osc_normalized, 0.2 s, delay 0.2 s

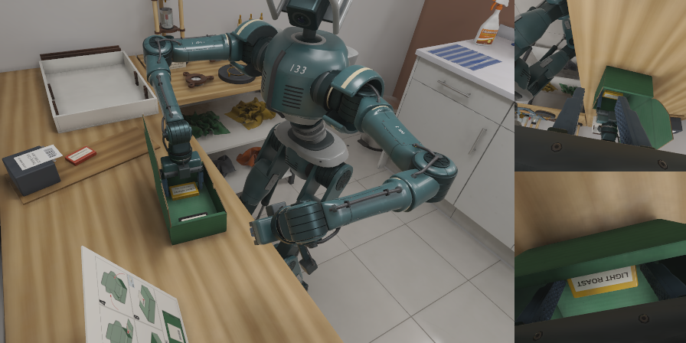R 432 -61 841, -1 0 -100, -95 30 1, 95. L 442 322 1012, -17 -62 -77, 96 -28 1, 40. Base. Camera 827 694 1614, -53 -57 -64, -77 63 7

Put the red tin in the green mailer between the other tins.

[-0.035, 0.010, 0.276, 0.000, 0.000, 0.000, -0.73, 0.000, 0.000, 0.000, 0.000, 0.000, 0.000, 0.27, 0.000, 0.000, 0.000]
